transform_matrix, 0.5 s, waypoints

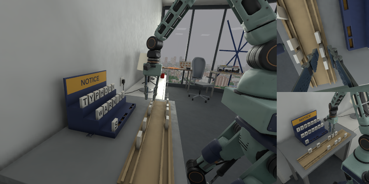R 452 -127 98, -1 2 -100, 100 -2 -1, 30. Base. Camera 392 544 312, 18 -94 -28, -98 -21 6
matrix: 0.020 1.000 -0.007 0.452 1.000 -0.020 0.016 -0.127 0.016 -0.007 -1.000 0.098; gripper: 0.030
base: 0.000 0.000 0.000

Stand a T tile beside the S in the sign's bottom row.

matrix: 0.019 1.000 -0.012 0.445 1.000 -0.019 0.008 -0.142 0.007 -0.012 -1.000 0.085
